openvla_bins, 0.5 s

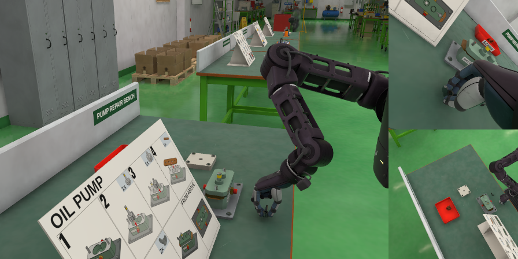R 180 207 903, -1 94 34, -91 -15 40, 8, tips 12 28 105, 20 48 106, 5 49 105, -8 34 50, -18 34 45. Base. Camera 1375, 1 -94 -34

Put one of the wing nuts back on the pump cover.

113 85 118 128 110 121 0 128 129 127 128 128 128 128 128 128 128 129 127 128 129 127 128 128 128
